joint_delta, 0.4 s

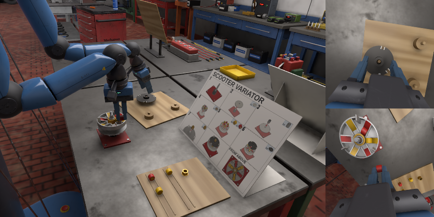R joints -25 -1 109 1 -103 -59, 403 -61 152, 5 4 -100, 99 -9 5, 14. L joints 9 10 81 -3 -71 11, 563 307 85, 32 11 -94, 33 -94 0, 60. Torso joints 815. Base. Camera 355 -810 599, 23 84 -49, 97 -24 4

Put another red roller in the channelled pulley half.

R403518461490487462496 B500500500
